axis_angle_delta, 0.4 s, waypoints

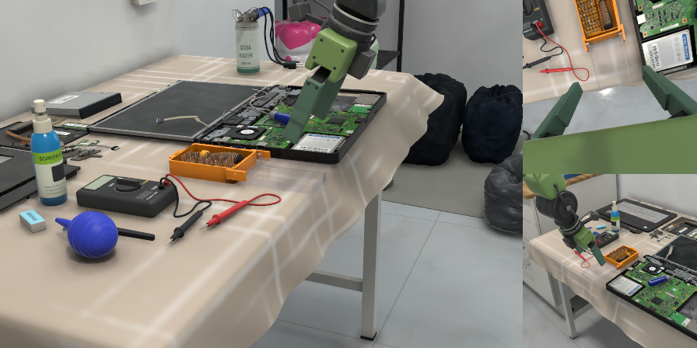R 844 16 96, 40 1 -92, 1 -100 0, 104. Base. Camera 512 881 386, 40 -84 -37, -91 -42 -3

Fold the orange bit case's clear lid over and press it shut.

position: -0.5 0.0 -0.6; rotation: -0.33 -0.94 0.03 0.4
base: 0.0 0.0 0.0
